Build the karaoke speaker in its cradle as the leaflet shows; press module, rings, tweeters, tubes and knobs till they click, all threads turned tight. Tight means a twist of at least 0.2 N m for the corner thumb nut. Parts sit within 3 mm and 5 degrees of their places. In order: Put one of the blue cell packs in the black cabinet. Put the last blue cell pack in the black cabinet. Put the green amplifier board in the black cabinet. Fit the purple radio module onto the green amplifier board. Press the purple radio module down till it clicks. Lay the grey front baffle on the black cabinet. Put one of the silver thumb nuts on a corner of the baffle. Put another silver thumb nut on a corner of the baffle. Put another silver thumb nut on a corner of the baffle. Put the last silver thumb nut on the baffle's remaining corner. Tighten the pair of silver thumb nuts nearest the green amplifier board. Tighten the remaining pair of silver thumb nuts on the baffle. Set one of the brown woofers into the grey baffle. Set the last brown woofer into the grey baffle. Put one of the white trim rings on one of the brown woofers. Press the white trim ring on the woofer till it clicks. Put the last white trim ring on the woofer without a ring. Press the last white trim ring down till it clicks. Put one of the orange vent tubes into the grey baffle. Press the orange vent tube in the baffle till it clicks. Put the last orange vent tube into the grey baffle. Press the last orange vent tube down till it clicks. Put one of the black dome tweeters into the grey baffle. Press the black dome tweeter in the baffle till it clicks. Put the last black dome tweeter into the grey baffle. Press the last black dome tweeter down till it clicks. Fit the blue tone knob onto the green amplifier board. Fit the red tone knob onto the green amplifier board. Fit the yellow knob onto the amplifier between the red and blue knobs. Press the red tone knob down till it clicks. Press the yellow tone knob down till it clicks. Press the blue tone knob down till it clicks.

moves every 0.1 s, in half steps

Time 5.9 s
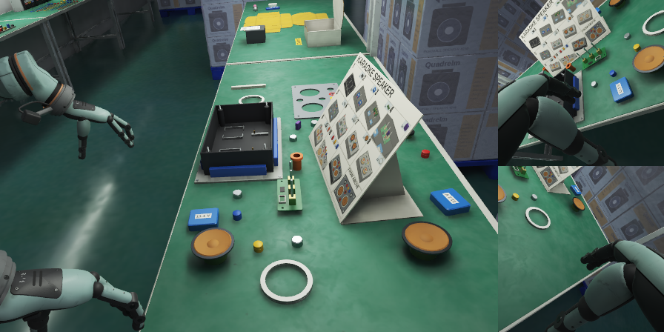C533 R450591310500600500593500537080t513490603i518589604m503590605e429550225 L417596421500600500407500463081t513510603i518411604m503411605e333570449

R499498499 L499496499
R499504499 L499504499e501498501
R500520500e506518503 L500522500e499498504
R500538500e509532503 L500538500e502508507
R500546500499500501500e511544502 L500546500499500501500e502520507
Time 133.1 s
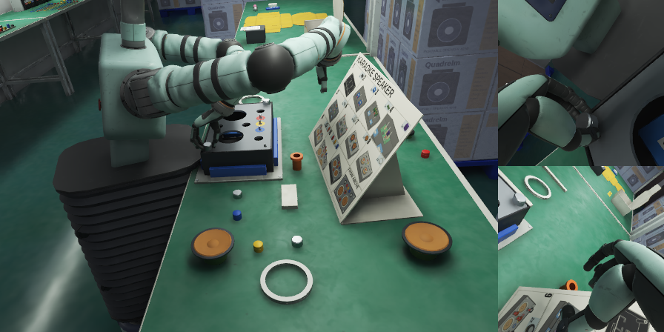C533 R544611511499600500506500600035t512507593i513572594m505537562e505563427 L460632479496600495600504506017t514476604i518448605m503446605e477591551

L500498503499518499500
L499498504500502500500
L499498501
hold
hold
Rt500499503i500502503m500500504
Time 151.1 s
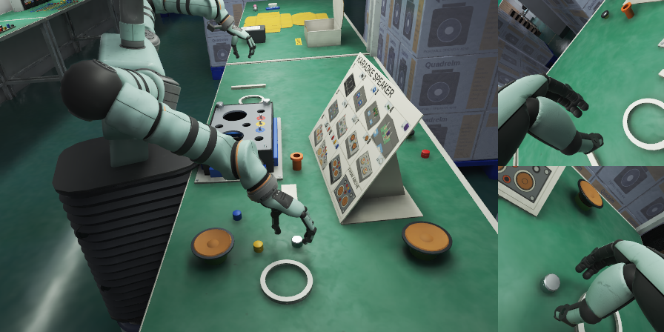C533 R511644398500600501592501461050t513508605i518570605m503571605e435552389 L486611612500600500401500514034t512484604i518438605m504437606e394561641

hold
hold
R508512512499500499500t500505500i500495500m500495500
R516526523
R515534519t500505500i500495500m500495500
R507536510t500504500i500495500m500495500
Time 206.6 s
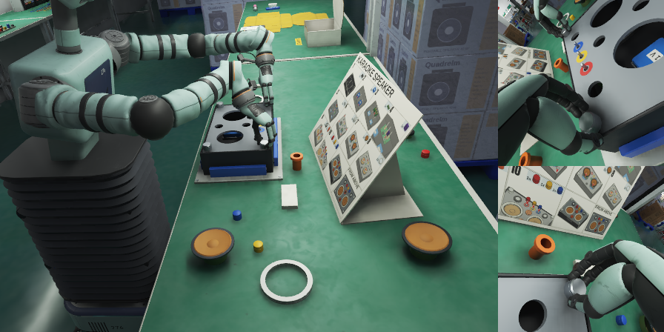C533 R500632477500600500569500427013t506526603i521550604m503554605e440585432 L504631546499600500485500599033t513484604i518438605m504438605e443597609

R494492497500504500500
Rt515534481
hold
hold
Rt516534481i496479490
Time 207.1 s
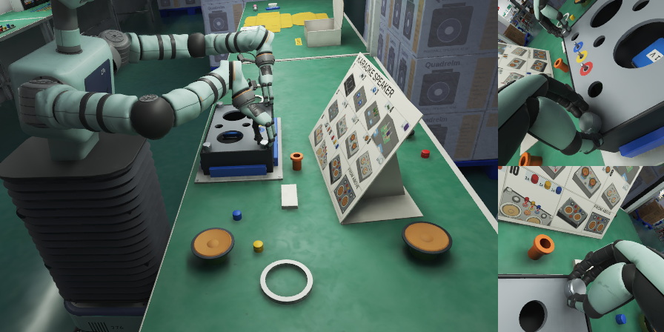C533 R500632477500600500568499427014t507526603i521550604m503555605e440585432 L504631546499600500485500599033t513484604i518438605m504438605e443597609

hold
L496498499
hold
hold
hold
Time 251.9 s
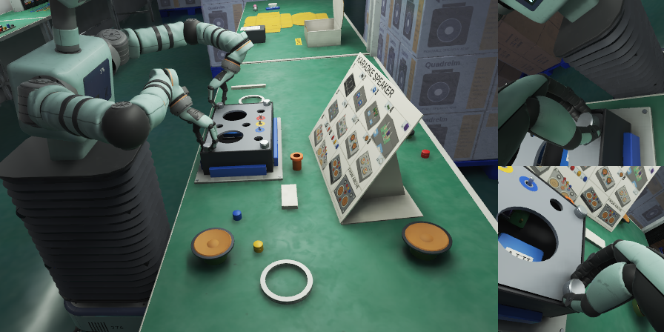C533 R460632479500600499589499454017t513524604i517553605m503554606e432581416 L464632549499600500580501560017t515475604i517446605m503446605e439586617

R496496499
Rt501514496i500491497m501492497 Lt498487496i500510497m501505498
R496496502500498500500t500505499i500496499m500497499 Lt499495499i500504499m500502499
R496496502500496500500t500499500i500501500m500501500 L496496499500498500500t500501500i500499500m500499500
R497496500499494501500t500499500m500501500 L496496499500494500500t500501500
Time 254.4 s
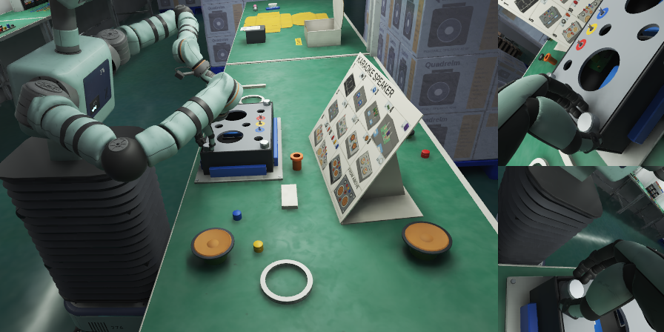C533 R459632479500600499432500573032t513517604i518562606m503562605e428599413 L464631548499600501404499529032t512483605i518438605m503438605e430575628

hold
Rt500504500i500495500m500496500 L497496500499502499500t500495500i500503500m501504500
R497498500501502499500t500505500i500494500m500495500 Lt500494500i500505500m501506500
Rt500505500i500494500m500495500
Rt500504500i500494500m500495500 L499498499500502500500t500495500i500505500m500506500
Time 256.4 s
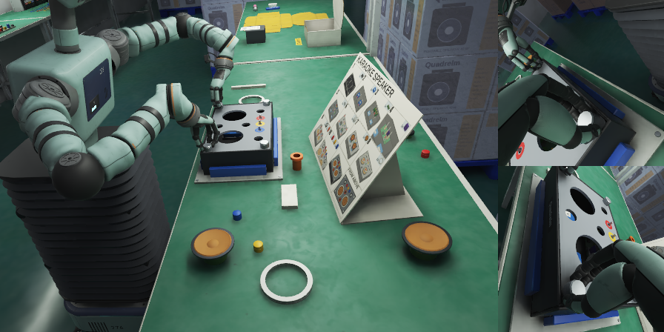C533 R459632479500600499570501571017t511523604i518551605m504554605e411596397 L464632549500600500538500593016t517474604i517444605m503446606e432583627

R499496499500600500500 L497496500500604500500t494489496i500510497m501506497
R500496500500602500500 L499496501500568500500t492488496i500511497
R500496500499602499500t507517495m500491497 Lt491486495i500512496m501507497
R499496499499602499500 L496494502501504499500t491484494i500512496m501508497
R499496499499596499500t510517495 Lt490485494
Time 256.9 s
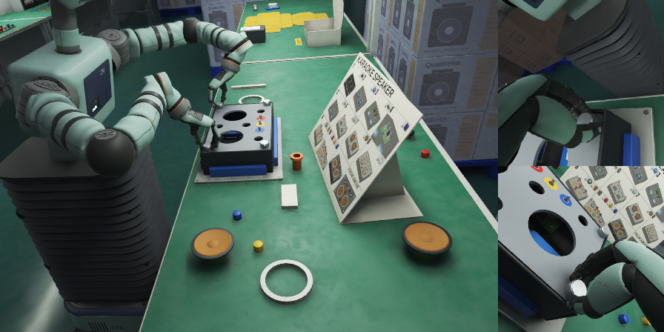C533 R460632480500600500599500483016t507524604i519551605m504555606e426590409 L464632549500600499578501562015t518473604i518446605m503446605e439585618

R498494496499562499500
R496494493499524499500t507517494m500488495
Rt501514495m500487495 L497494497
Rt498511496i499492497 Lt490486495m501510496
Rt497513496i499491497m500491497
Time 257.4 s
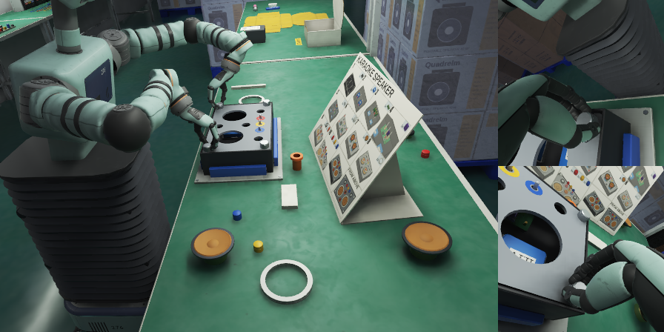C533 R461632480501600500590499457009t518530603i518547604m504555606e432583416 L464632549499600499578501562014t517473604i519446605m502445606e439585618

Rm500490497
Rt498511496i499493497m500492497 Lt494489496i499509497m501508497
R494496492t499504499i499497499m500496499 Lt497496499i500503499m501503499
R494496492501498501500t500499500i500500499m500500499 L499496499501496499500t500501500i500499500m500499500
R494496492501494501500t500498500i500501500m500501500 L499496499501494499500t500502500m500499500
R493496493499488501500t500498499i500501499m500501499 L499496499500488500500t499502500i500499500m500499500
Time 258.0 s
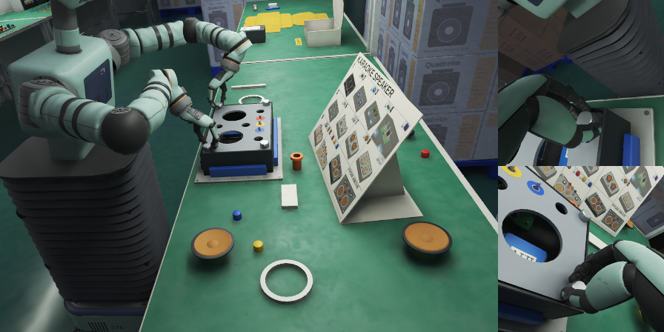C533 R460632480501600500592499461013t518528603i519550605m504558606e431584415 L464632549500600499576501565019t518474604i519443605m502443606e439585618

R494496495499454501500t499498500i499502500m500502500 L497496497500464500500t499503500i500499500m500498500
R494498495500416503500t499494500i499505499m500504499 L497496497501438501500t499506500i500496500m500495499e472492539
R494498492501396501500t496489501i499511500m500506499 L497496497501426501500t497507500i499495500m501494499
R497496492501396499500t495489501i499511500m500503499 L498496496500422500500t496506501m501497500
R500494497501432496500t496495501i499509500 L499498499500422500500t497503500i499499500
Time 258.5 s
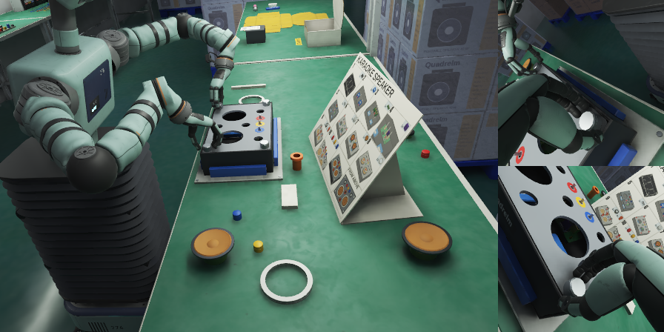C533 R459632478500600499593500536033t514517604i518562605m504563605e416595400 L464631548499600500524500597032t515482605i518437605m503437605e431582628

Ri500502500m500499500 L500498503500428500500t498502500
R501498501501494499500i500499500 L500496503499454499500i500501500
R500498500
Lt499500500
L497498497500500500500
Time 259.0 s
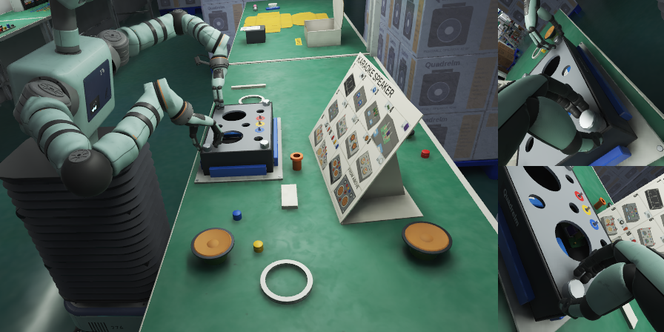C533 R460632479501600500591499542032t513517605i518562605m504562605e414596399 L464631549500600500496500600032t513483604i518438605m503438606e426579632

hold
hold
R499496499499502501500t499502500i500499500m500498500
Rt499505500i500496500m500495500
R497498497
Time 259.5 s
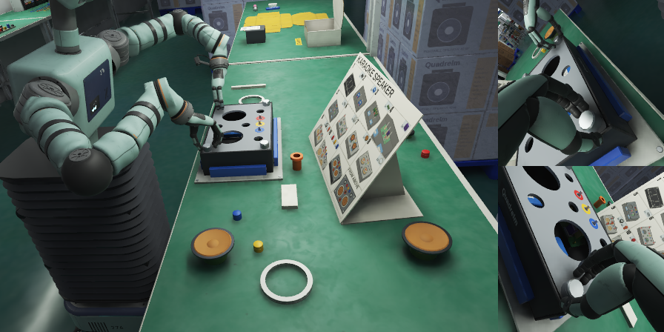C533 R460632479500600500591500541027t512520605i518560605m504559605e414596399 L464632548500600500496500600032t513483604i518438605m503438606e426579632

Rt500505500i500496500m500495500
R499496499501502501500t500505500i500497500m500495500
Rt500499500i500497500m500495500
R499498501500502500500t500499500i500497501m500497500
Ri500496501m500501500
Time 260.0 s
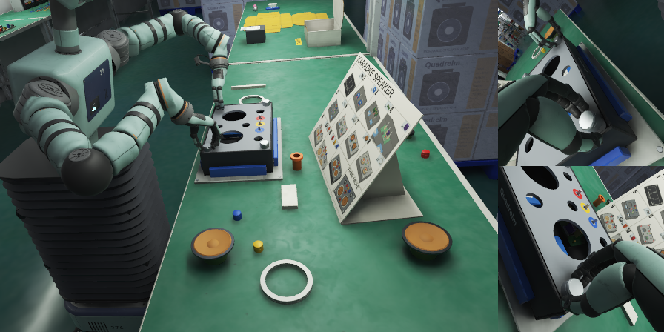C533 R460632478500600500592500539021t513521605i518556606m504554606e414596399 L464632548500600500496500600032t513483604i518438605m503438606e426579632

R497498500500504500500i500495500
R497496500500508500500t500502499i500498499m500499499
R497496500500518500500t501516496i500490497m500493498
R497496500499528499500t503528490i499482493m500489496
R497496500499534499500t504529488i499480492m500489496
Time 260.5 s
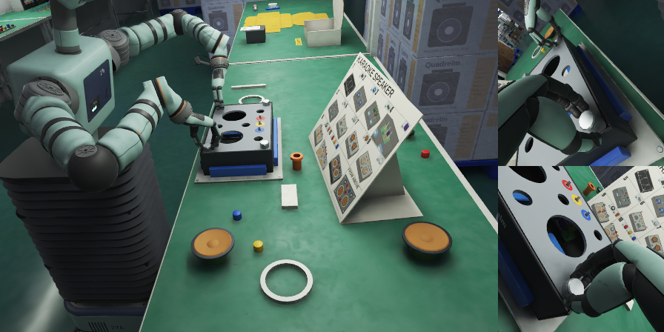C533 R460632478500600500596500527017t512524604i518553605m503553605e417595401 L464632548500600500496500600032t513483604i518438605m503438606e426579632

R499496499500534500500t504527489i499481492m501491496
R499496499500534500500t506528488i498481492m501490496
R499496499500534500500t507532485i496479490m501489495
R499494499500534500500t509528488i496482492m500489496
R499494499500534500500t511531485i496480491m500488495
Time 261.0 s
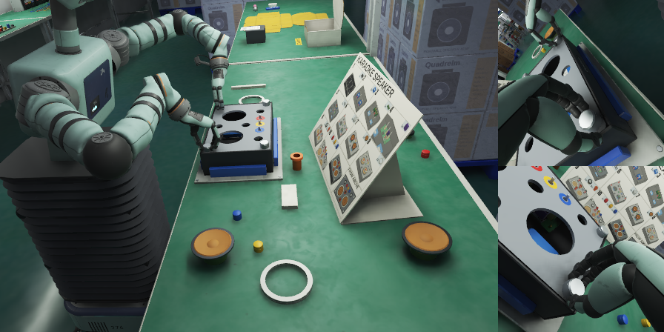C533 R460632479500600500600500491015t507525604i519552605m503554605e423592406 L464632549500600500496500600032t513483604i518438605m503438606e426579632

R499494499500534500500t512534482i496478489m500487493e525488526
R497494494499532499500t513536480m501486493
R496494493499520499500t514537481 L497496497
Rt515536481i499477489
Rt516536481
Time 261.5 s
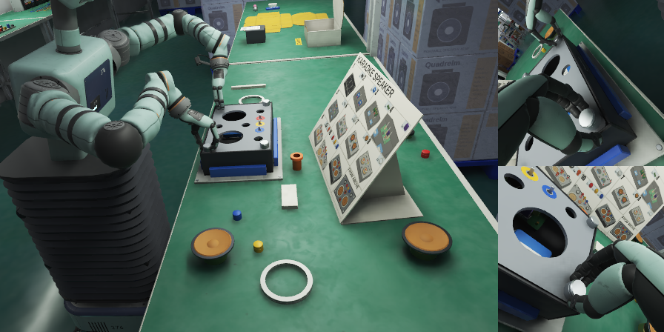C533 R460632479500600500597499474015t506525604i519551605m503554605e427589411 L464632549500600500496500600032t513483604i518438605m503438606e426579633

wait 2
R498494496
Rt512528488i497482492m501489495 L497496497t500498500i500503500m500504499
Rt505510498i498494498m500496499 L496496496t500495500i500505500m500506499
R497494497501498501500t500499500i499501500m500501500 L494496495i500505500
R497496497501494501500i499502500 L494498497501502499500t500496500i500505500m500505500
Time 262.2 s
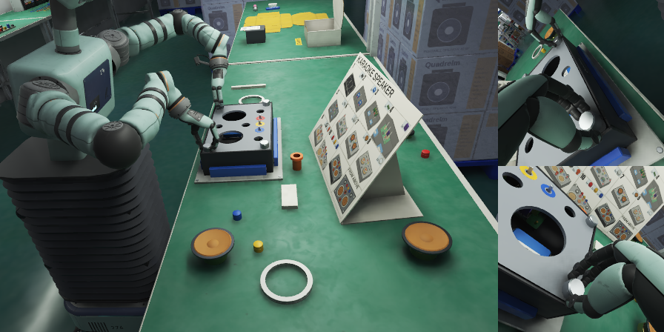C533 R460632479500600500597500475017t507523604i521552605m503555605e427589410 L464631548500600500496500600024t513479604i518443605m503443605e426579632

R497496497499486501500t500499500i499502500m500502500 Lt500496500i500505500m500504500
R496496499499460501500t500499500i499502500m500502500 L497496497500502500500t500496500i500501500m500504500
R496496499501432501500t501495500i499505500m500505500 Lt500494499i500505499m501502500
R497498497503418500500t503493500i498509500m500507500 L496498499500502500500t502479493i499515495m501506498
R499498499501420499500t504495500i498507500m500505500 Lt504467484i499523490m501510495
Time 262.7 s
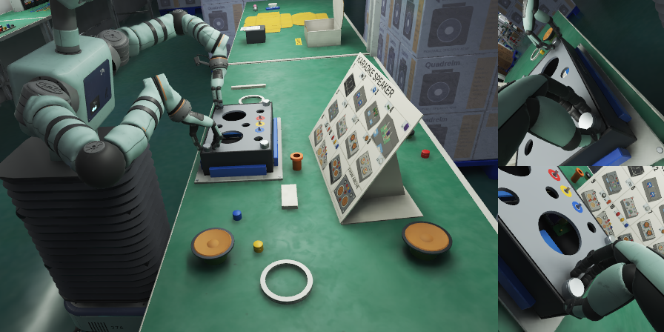C533 R460632478499600499598501520029t508518604i520559605m503560605e418596402 L464632548500600500498500600018t513477605i518446605m504446605e426579632

R500496500500450497500t504498500m500502500 L499496499500504500500t505464481i499524489m500512494
Ri499500500 L499496499500508500500t505463481i496524489m500513494
L499494499500518500500m501514494
L500494497500528500500
L500494497500534500500
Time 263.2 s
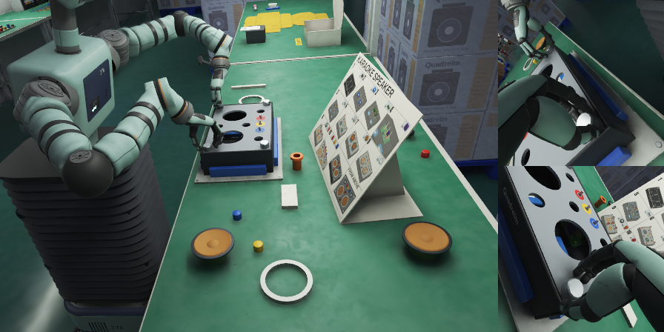C533 R460632479500600499591500541033t512516604i518562605m503562605e414597399 L464632548500600500512500599015t515475604i519448605m503447605e428581631

L497494497500534500500
L496494499500534500500
L496494499500536500500
L496494499500534500500t497465481i497525488e522502474
L496494499500534500500
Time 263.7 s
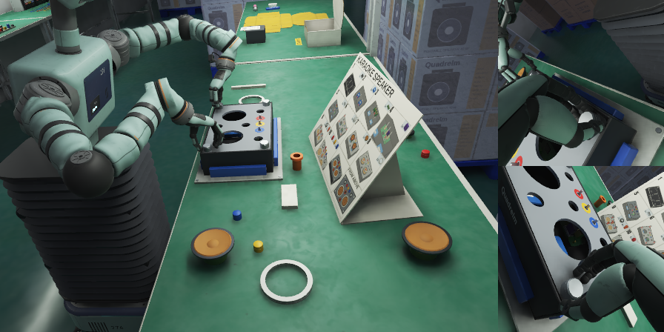C533 R460632478500600499591501541033t512516604i518562605m503562605e414597399 L464632548499600500542500591013t522474604i519447605m503449605e433583626

L494494500500534497500
L494494500501532499500t493466481m501511494
L497494500500522500500
L497494500500508500500t491466481
hold
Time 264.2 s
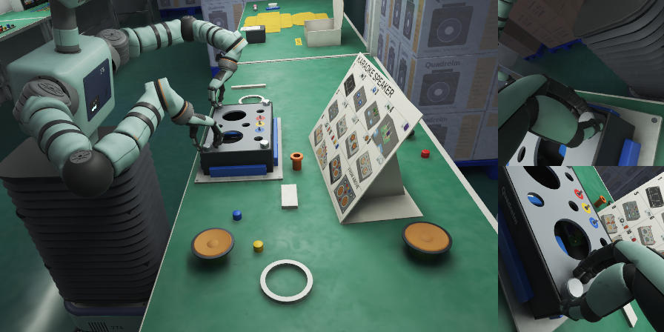C533 R460632478500600499591500541033t512516604i518562605m503562605e414597399 L464632548500600499561500579012t522473603i519447605m502449605e436584622

Lt490467482m502511494
hold
Lt488467482
hold
hold
L496492499t487467481m502512493
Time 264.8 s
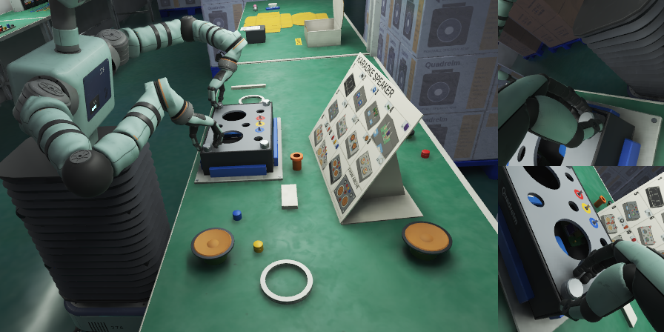C533 R460632478500600499591500541033t512516604i518562605m503562605e414597399 L464632548500600500561500580012t522473603i519447605m502449605e436584622

L494492497
hold
hold
R496496499503500500500t501504501i500495500m500495500 L496492499500500500500t496483494i499513496m501507497
R496496496 L496492499500498500500t501500500i500501500m500501500
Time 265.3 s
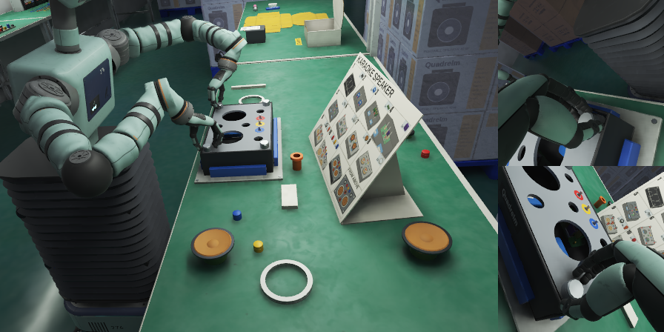C533 R460632479500600500591500541029t512518605i518559605m503560605e414597399 L464632548500600499560500580013t521473604i519447606m502448605e435584623

Rt501505500i500495500m500495500 L497492497501496501500t500501500i500499500m500499500
R496498499500502500500t500506500i500495500m500494500 L496494499501488501500t500501500i500498500m500498500
Rt500506500i500495500m500495500 L497496500500460500500t499500499m500498499
Ri500499500m500494500 L499496501500432500500t499501500i500497500m500497500
R497496500500502500500t501507498i499494498m500497499 L497496500500420500500t496507500i499492500m500492500
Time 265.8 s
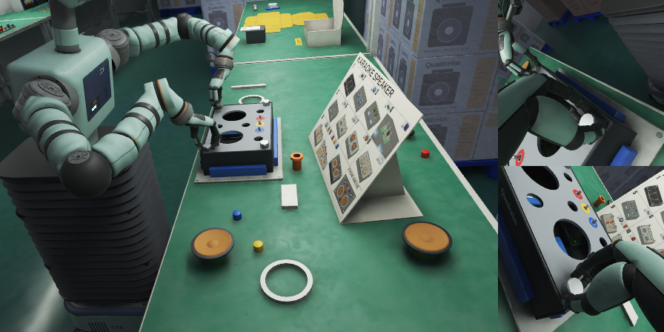C533 R460632478500600501592500540020t513523605i518556606m503554606e413597399 L464631548500600500525500597021t521477604i519443606m502445605e431582628

Rt502522491i499484494m501493496 L497496500499422499500t494507500i499494499m501492500e464472535
R497498500500504500500t504534483i499476490m501488494 L497496500499452499500t494505500
R497496500500508500500t505536481i498474488m501486493 Lt495502500i500499500m501498500
R500496500499518499500 L499498499500498500500
R500494497499530499500i502474488
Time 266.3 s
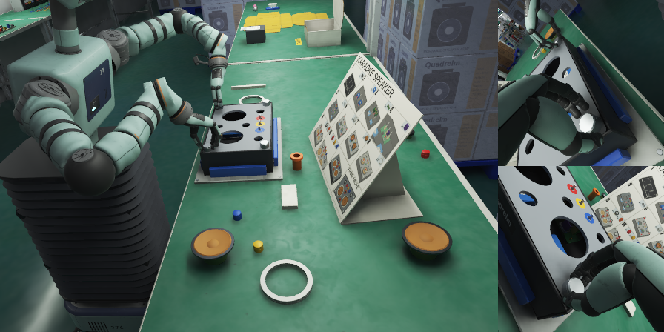C533 R460632478500600500596500530016t513525604i519553605m504554605e415596400 L464631548500600500496500600033t513484604i518438605m503438605e426578632

R499494499500534500500t503529486i498480492m500489495
R497494500500534500500t504528487 Li499500500
R499494499500534500500t506532484i498478490m500488494
R499494499500534500500t508535482i498476489m501486494
R497494497500534500500t510535482
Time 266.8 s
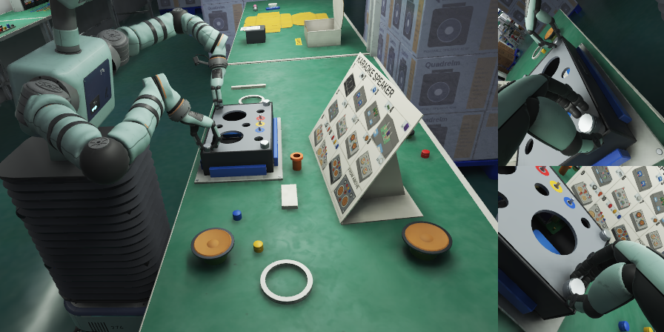C533 R460632479500600501600500498015t507526603i518553605m504554605e421594405 L463631548500600500496500600033t513484604i517438605m503438605e426578632

R497494497500534500500
R498496496500534500500t513534482m500485493
R497496494499532499500
R497494492499520499500t517535481i499478489
R497494492500508500500
